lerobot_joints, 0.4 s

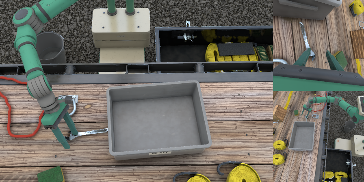R joints 63 78 -79 90 -98 69 -54, 776 -160 472, 45 29 -85, 89 -27 38, 70. Camera 1189 127 1675, -47 -1 -88, 1 100 -1
{"j1.pos": 62.7, "j2.pos": 77.5, "j3.pos": -79.0, "j4.pos": 89.5, "j5.pos": -98.0, "j6.pos": 68.7, "j7.pos": -54.1, "grip.pos": 55}

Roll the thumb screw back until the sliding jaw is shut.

{"j1.pos": 63.3, "j2.pos": 76.8, "j3.pos": -79.5, "j4.pos": 89.4, "j5.pos": -98.3, "j6.pos": 68.2, "j7.pos": -55.0, "grip.pos": 55}
